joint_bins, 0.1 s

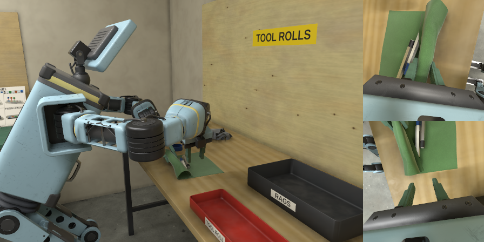R joints 122 66 -88 110 101 -76 -48, 500 -285 99, 9 32 -94, 100 0 10, 45. L joints 111 10 -89 107 55 -73 3, 468 -105 41, 35 -36 -86, -92 5 -40, 30. Torso joints 346. Base. Camera 50 -1236 501, 37 90 -24, 92 -39 -2

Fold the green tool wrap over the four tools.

128 128 128 128 128 128 128 105 127 128 129 127 132 128 126 60 128 128 128 128
